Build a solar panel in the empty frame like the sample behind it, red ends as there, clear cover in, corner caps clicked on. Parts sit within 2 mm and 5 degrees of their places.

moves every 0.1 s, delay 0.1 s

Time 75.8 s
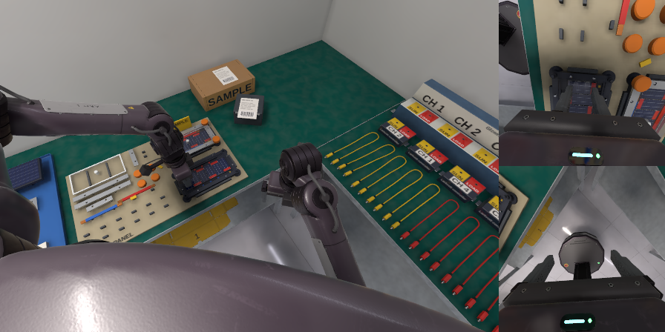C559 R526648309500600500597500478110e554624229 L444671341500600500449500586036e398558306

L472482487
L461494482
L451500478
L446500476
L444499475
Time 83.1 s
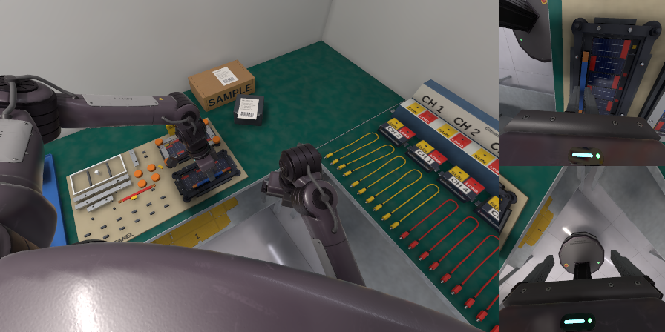C558 R526648309500600500597500478110e554624229 L467673344514598486451519585009e410563314

L501504499
L501502498
L500500498
L499499498
hold
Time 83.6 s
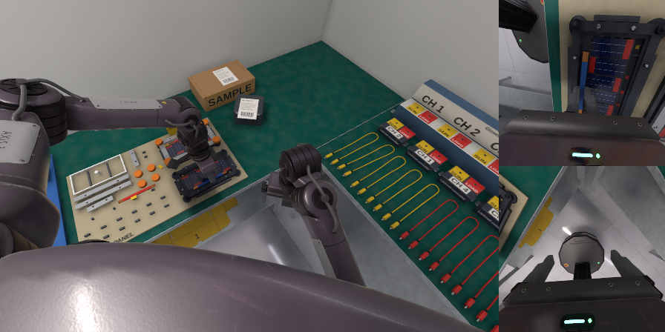C558 R526648309500600500597500478110e554624229 L467676344513598485451519585009e411565314

L500500499500500501500
hold
hold
hold
L500499498500500500505
hold
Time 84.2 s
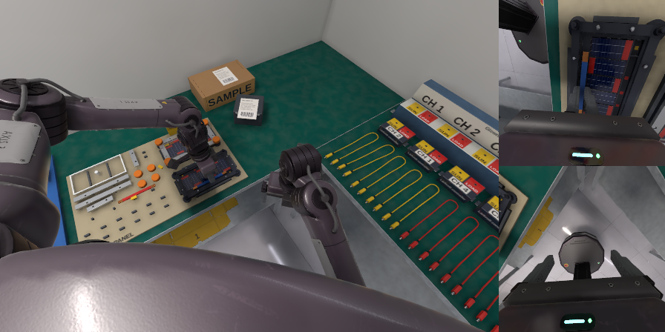C558 R526648309500600500597500478110e554624229 L467676344513598485450519585009e411565315

hold
L501499499
hold
hold
hold
L500495500
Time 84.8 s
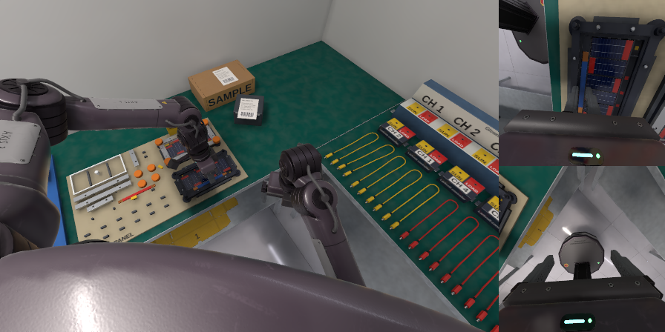C558 R526648309500600500597500478110e554624229 L467676344513598485450519585014e411565315

L499489500500501500504
L496482498501505499500
L491478497502510499500
L484485495504519498500
L478494493505527498500
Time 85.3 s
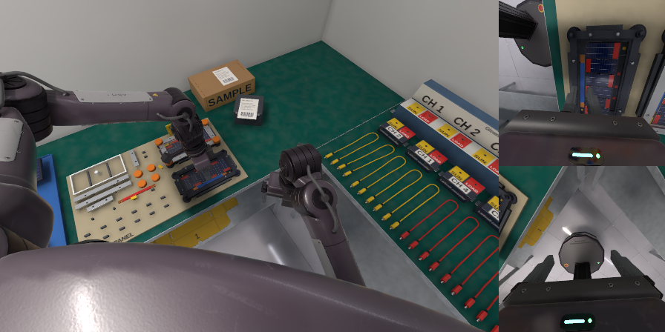C558 R526648309500600500597500478110e554624229 L463668344513598486461518590018e407561313

L473499492505534498500e488488494
L470500492506538497500
L469499492506539497500
L468499491506539497500
L468499491505540498500
